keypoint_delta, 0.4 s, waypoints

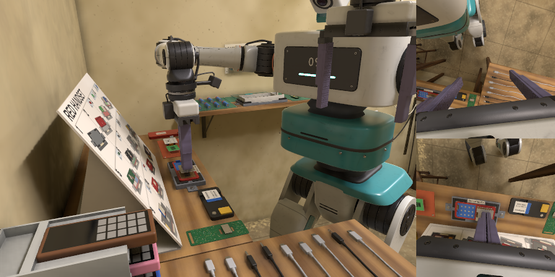R -65 312 686, 0 100 0, 27 0 -96, 1. L 258 139 520, 0 100 0, 62 0 -78, 128. Base. Camera 358, -1 34 94, 100 4 0

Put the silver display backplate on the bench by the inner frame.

R518501385500500496498500504 L500500500 B500500500
